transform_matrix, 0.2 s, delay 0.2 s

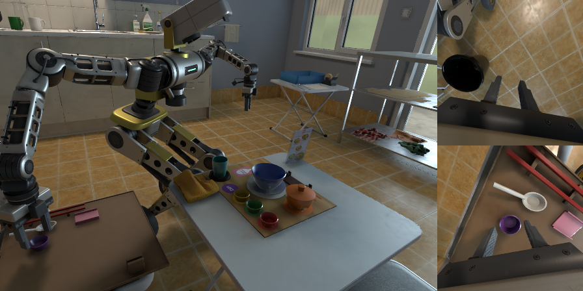R -21 -668 481, 0 1 -100, -11 99 1, 58. L 265 399 597, 0 0 -100, 0 100 0, 36. Base. Camera 605 -1009 1012, -31 86 -41, 93 35 4
right matrix: -0.994 -0.110 -0.003 -0.021 -0.110 0.994 0.005 -0.668 0.002 0.005 -1.000 0.481; gripper: 0.058
left matrix: -1.000 0.002 0.001 0.265 0.002 1.000 -0.001 0.399 -0.001 -0.001 -1.000 0.597; gripper: 0.036
base: 0.000 0.000 0.000

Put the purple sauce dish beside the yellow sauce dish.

right matrix: -0.994 -0.110 -0.003 -0.020 -0.110 0.994 0.005 -0.668 0.002 0.005 -1.000 0.458
left matrix: -1.000 0.002 0.001 0.265 0.002 1.000 0.000 0.399 -0.001 0.000 -1.000 0.597
